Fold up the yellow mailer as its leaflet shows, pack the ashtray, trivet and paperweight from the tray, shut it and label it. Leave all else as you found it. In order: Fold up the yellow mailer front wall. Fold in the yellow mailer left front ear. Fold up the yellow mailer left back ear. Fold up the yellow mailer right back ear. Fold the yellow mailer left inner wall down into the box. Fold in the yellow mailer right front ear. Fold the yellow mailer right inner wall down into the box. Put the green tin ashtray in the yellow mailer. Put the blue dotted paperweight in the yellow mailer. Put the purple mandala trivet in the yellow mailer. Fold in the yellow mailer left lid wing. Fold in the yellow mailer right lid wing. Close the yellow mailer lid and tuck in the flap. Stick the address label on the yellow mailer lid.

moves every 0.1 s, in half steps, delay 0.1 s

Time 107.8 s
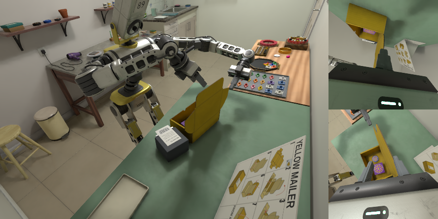C539 R529592405556579524553488416050e430568382 L577628441445550433577500437000e558595530

R532496466496466494500 L514500455500478500500
R519498479496478496500e524504509 L507500470500486500500
Re506494504
hold
L502500502
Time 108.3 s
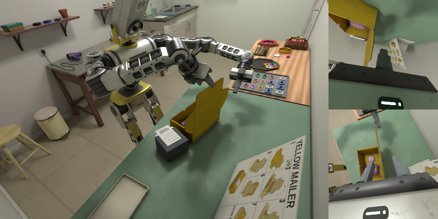C539 R533591400554578532566484427050e435570384 L579628435452550428584500445000e558596529

hold
R502504500502500500500 L498500498
R502526500510500506500 L488500491498498500500
R504548502517500513500 L481500483
R506556506517500515500 L475502477
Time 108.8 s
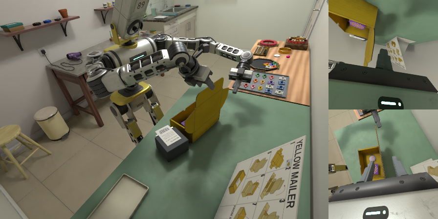C539 R534596400550578537567492426050e437573384 L577628433453550427584500446000e558596530

R508550508511498511460 L471500475
R504532506506498506460 L477500479
R500512502502500502460 L483500485
R498502504500500500487 L486500497
R496500504 L488500509
